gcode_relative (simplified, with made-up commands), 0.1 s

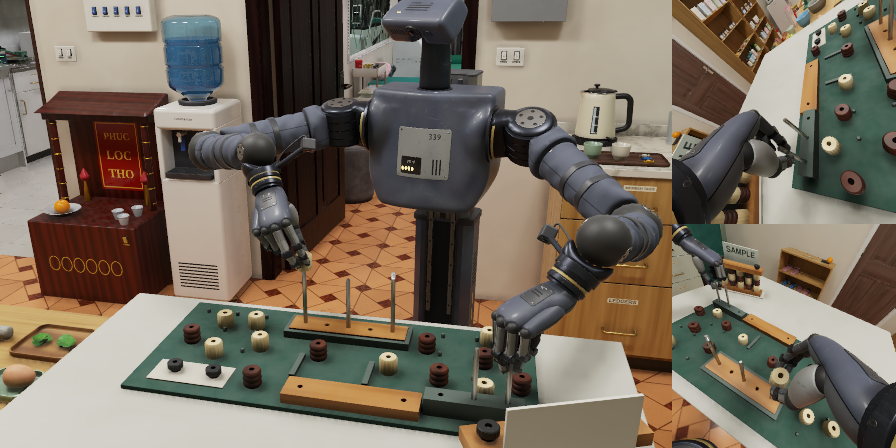R 535 -97 166, -15 38 -91, 93 36 0, 25, tips 16 24 125, 24 64 126, 6 65 125, -10 43 56, -22 42 51. L 652 310 107, 5 -6 -100, -66 75 -8, 0, tips 15 -37 125, 16 -56 126, 7 -43 74, -10 -40 66, -21 -40 59. Base. Camera 1493 432 630, -85 -40 -35, -43 90 -2

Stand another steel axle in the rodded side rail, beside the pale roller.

T1 G91 G1 X0.0 Y0.0 Z0.0 A0.0 B0.0 C0.0 S10.4
T2 G91 G1 X0.0 Y0.0 Z0.0 A0.0 B0.0 C0.0 S0.5
T2 M100 (thumb) 0.1 -1.1 -0.5
